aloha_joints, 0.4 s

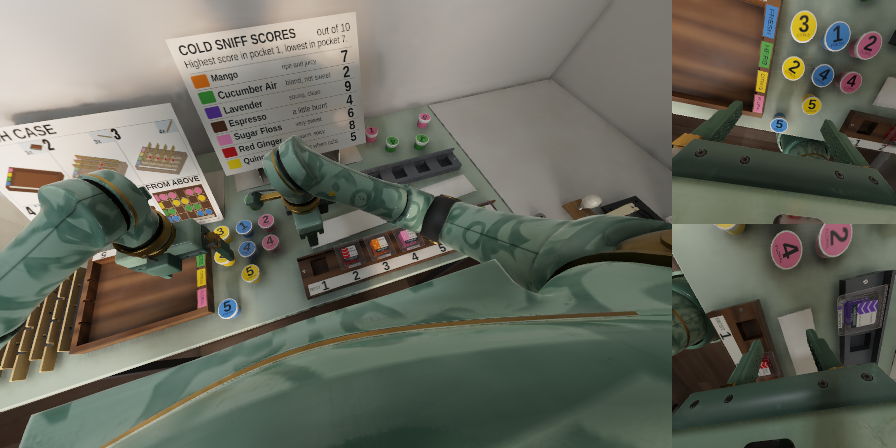R joints 44 10 -57 111 146 165 86, 368 -31 105, 1 -1 -100, 100 0 1, 60. L joints 47 47 -52 133 117 -139 124, 341 201 142, 0 0 -100, 0 -100 0, 110. Torso joints 337. Base. Camera 127 -19 573, 44 -14 -89, -30 -95 0
[0.816, 0.820, -0.915, 2.323, 2.038, -2.423, 2.158, 1.00, 0.767, 0.181, -0.996, 1.929, 2.544, 2.876, 1.495, 0.55, 0.337, 0.000, 0.000, 0.000]

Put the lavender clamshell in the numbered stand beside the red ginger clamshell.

[0.816, 0.820, -0.915, 2.323, 2.038, -2.423, 2.158, 1.00, 0.804, 0.074, -0.848, 1.649, 2.560, 2.730, 1.362, 0.55, 0.337, 0.000, 0.000, 0.000]
